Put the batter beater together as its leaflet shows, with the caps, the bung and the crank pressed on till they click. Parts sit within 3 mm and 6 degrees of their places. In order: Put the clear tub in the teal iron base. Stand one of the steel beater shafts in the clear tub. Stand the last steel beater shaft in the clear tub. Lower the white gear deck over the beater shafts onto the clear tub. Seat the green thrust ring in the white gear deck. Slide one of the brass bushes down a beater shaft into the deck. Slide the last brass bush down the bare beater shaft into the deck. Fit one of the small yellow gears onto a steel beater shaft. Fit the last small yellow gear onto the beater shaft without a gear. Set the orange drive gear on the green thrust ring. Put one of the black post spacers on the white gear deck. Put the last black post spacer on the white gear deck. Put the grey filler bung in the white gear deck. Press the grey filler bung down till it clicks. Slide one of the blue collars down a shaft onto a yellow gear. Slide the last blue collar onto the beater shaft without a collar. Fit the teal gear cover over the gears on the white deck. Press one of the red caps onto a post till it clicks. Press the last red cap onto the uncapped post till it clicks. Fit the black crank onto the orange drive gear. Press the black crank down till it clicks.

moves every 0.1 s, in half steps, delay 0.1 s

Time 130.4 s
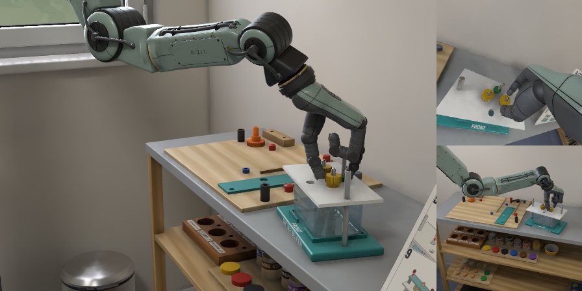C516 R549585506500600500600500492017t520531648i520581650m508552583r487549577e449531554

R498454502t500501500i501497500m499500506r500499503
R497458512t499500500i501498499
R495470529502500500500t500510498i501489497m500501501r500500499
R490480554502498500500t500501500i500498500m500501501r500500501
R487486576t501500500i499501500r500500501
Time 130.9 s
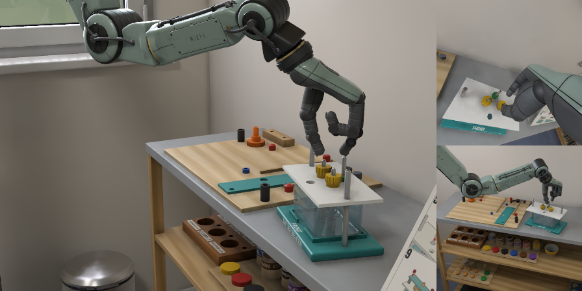C516 R547575512500600500600500493008t520536648i521574649m508552589r487548579e447534557

R483496593500498500500t501512497i501490497m500500498r500500499
R482500601t500499501i500501501m500500501r499500500
R482504603500498500500t500502500i500499500m500500501r500500499
R482508603500496500500t499493502i499507502r500500501
R483510605
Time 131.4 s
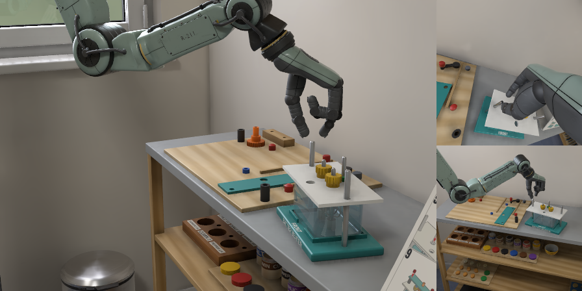C516 R543575539501600499600499494008t520537648i521575649m508553590r486548579e437542572

R483510605
R482512603502498500500t500499500
R482514603502496500500
R482514603
R482514603
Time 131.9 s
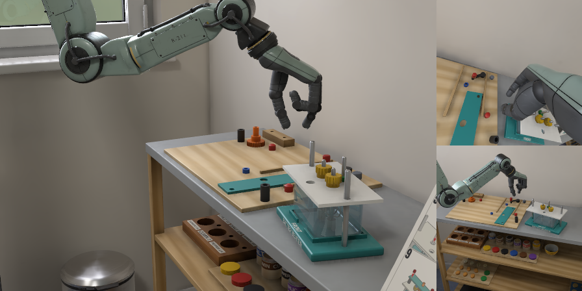C516 R538578568501600499600499496012t519535648i521577650m508553590r486548580e426547583

R480514603502498500500
R480516603502496500500
R482516603
R482516601500498500500
R482518601500498500500
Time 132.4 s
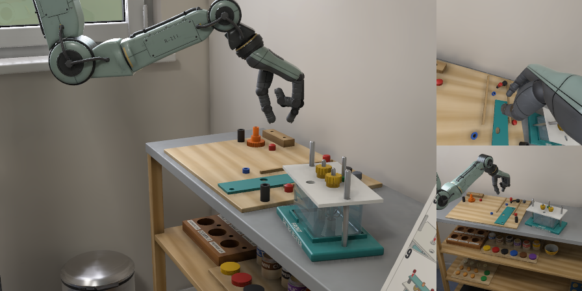C516 R533582594502600500600498498012t519534648i521577650m508553590r486548580e420549589

R482520603502496498500
R482518603
R482520601502498500500
R482520601
R482520601502498500500
